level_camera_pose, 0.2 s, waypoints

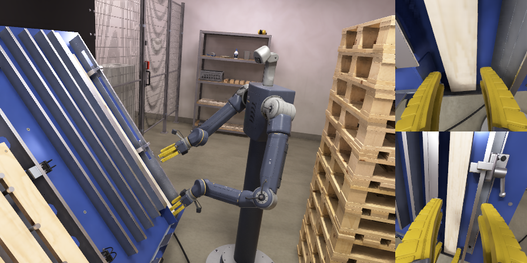R -155 617 1467, -85 53 -5, 1 11 99, 75. L -77 911 1406, -68 72 15, 20 -1 98, 76. Camera 1575, 2 30 95, 100 -8 0
R461654617415553495501511599075 L481728602432572515520499598076

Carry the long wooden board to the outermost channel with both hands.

R461654617415553495501511599074 L496715594435572526530492595075
